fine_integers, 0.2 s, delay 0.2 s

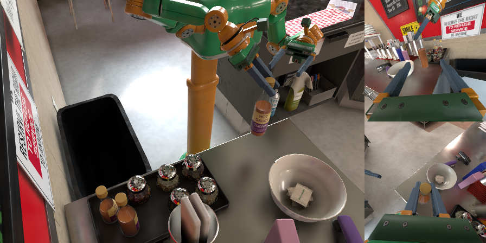R 432 -93 273, 59 46 -66, 61 -79 -1, 25. L 322 56 213, 46 -89 -7, -89 -45 -12, 80. Camera 851 -549 760, -62 29 -73, 43 90 -1
43204,-9329,27271,-25014,-8504,-11212,2515,32201,5615,21269,15794,-10943,15809,8000

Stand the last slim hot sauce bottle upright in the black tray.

45783,-19273,29556,-26773,-5133,-12084,14,32243,5531,21256,15807,-10951,15814,8000
